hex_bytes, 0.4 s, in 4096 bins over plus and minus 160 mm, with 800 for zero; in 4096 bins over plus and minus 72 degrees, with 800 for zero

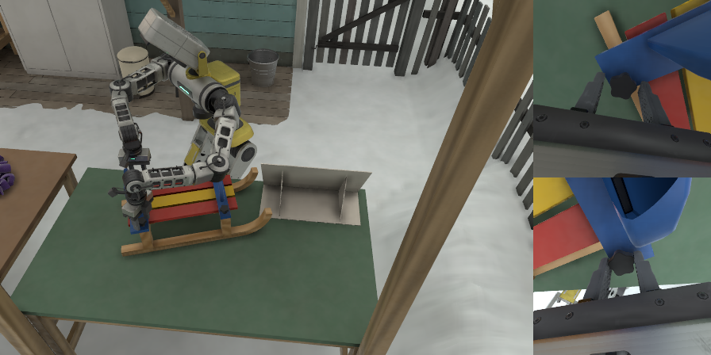R -482 1151 1195, 0 100 0, -100 0 -7, 32. L -423 1153 959, -7 100 3, 40 0 92, 48. Base. Camera 1318, 1 69 72, 100 -2 0

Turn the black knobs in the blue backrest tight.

800800800800800800CB57F68037F38027AB7FF901800800800
